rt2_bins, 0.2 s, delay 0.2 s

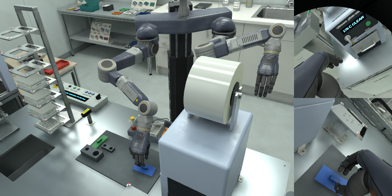R 625 -268 70, -1 0 -100, 90 -45 -1, 25, tips 15 27 124, 24 67 126, 7 67 125, -10 40 66, -21 39 60. L 462 270 305, 0 0 -100, -87 50 0, 96, tips 15 12 123, 21 -106 124, 4 -106 125, -13 -107 122, -28 -104 102. Base. Camera 1340 -207 898, -82 -2 -57, 3 100 -8

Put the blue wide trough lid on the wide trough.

0 128 128 128 128 128 127 188 128 128 128 128 128 128 128 128 128 128 128 128 128 128 128 128 128 128 128 128 128 0 128 128 128 128 128 128 128 128 128 128 128 128 128 128 128 128 128 128
